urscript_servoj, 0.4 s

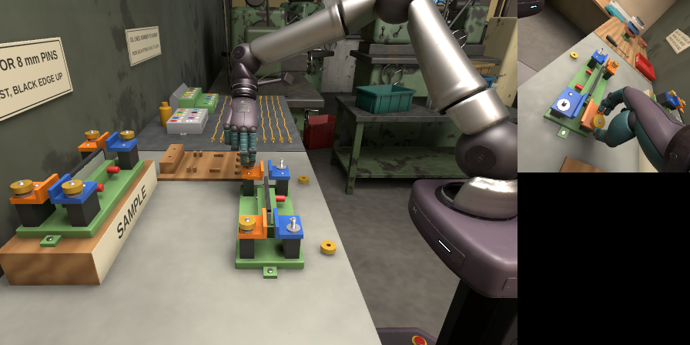R joints 53 43 34 77 12 80 -115, 507 -173 104, 1 0 -100, 5 100 0, 32, tips 15 23 124, 24 70 126, 7 70 126, -10 40 66, -22 39 59. Torso joints 625. Base. Camera 502 531 408, -3 -90 -44, -100 2 1
servoj([0.9300, 0.7504, 0.5981, 1.3396, 0.2106, 1.3896, -2.0096])
rq_move(169)
set_thumb([0.015, 0.023, 0.124])
set_index([0.024, 0.070, 0.126])
set_middle([0.007, 0.070, 0.126])
set_ring([-0.010, 0.040, 0.066])
set_little([-0.022, 0.039, 0.059])
set_torso([0.625])
set_base([0.000, 0.000, 0.0000])

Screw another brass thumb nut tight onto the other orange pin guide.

servoj([0.7684, 0.9126, 0.6565, 1.0894, -0.1250, 1.8073, -2.4762])
rq_move(171)
set_thumb([0.015, 0.024, 0.124])
set_middle([0.007, 0.069, 0.125])
set_little([-0.021, 0.039, 0.058])
